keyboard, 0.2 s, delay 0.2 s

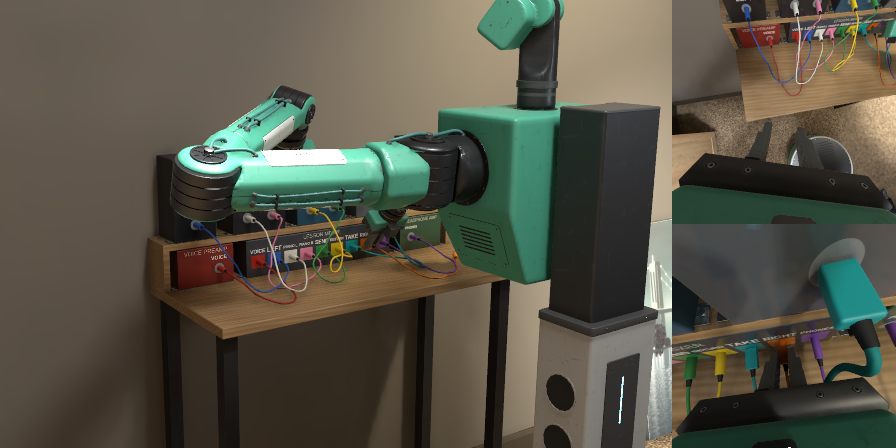R 99 583 2330, -35 78 53, 83 -1 56, 12. L -109 346 1795, -12 89 45, 97 1 24, 34. Base. Camera 632, 0 22 97, 100 -1 0

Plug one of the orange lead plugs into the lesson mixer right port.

R> z22
